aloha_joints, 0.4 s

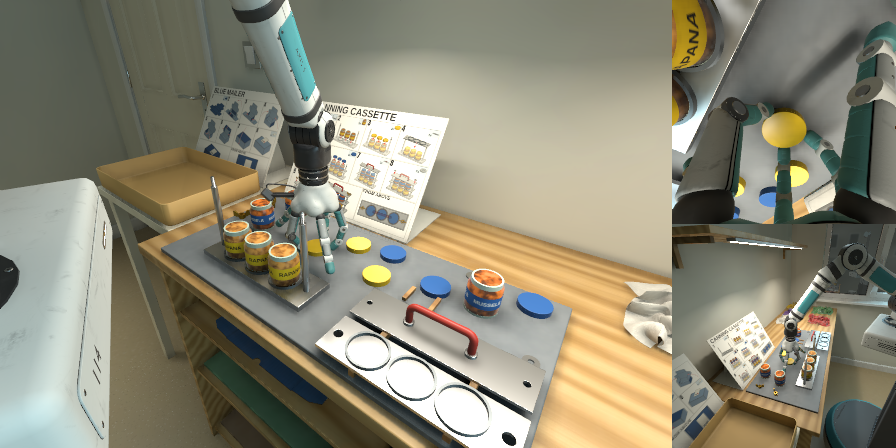R joints -37 50 96 0 33 33, 503 334 848, 1 0 -100, 100 8 1, 53, tips 0 -34 148, 111 -36 131, 21 28 148, -20 28 148, -113 -37 129. Torso joints 753. Base. Camera 227 -247 1252, 43 76 -48, 87 -49 -1
[-0.645, 0.875, 1.682, -0.001, 0.577, 0.569, 0.33, 0.000, -0.034, 0.148, 0.111, -0.036, 0.131, 0.021, 0.028, 0.148, -0.020, 0.028, 0.148, -0.113, -0.037, 0.129, 0.753, 0.000, 0.000, 0.000]

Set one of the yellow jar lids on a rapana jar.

[-0.649, 0.843, 1.697, -0.001, 0.598, 0.569, 0.24, 0.000, -0.027, 0.145, 0.106, -0.035, 0.135, 0.018, 0.025, 0.146, -0.017, 0.024, 0.145, -0.106, -0.035, 0.135, 0.753, 0.000, 0.000, 0.000]
